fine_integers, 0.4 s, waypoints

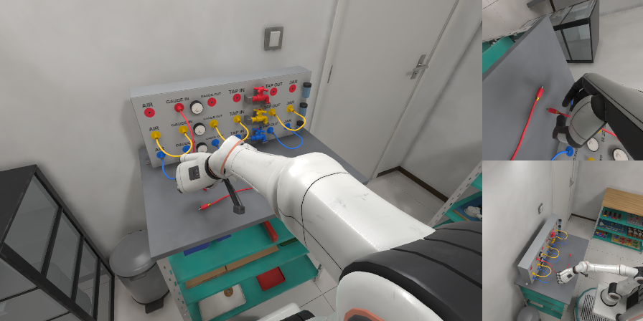R 566 17 61, 61 -35 -71, 33 93 -17, 11, tips 24 43 154, 25 90 156, 9 62 105, -14 57 94, -31 55 84. Base. Head -23 38. Camera 19 122 586, 72 -31 -62, -40 -92 0
56579,1655,6100,3230,23694,-3682,1144,2420,4319,15433,2456,9031,15645,898,6156,10518,-1407,5682,9366,-3051,5528,8448,0,0,0,-4095,6718

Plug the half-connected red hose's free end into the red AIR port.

59078,1637,2364,2800,23902,-3685,1156,2424,4327,15433,2438,8996,15626,893,6228,10476,-1417,5712,9304,-2985,5467,8375,6,-3,-2,-4088,6719
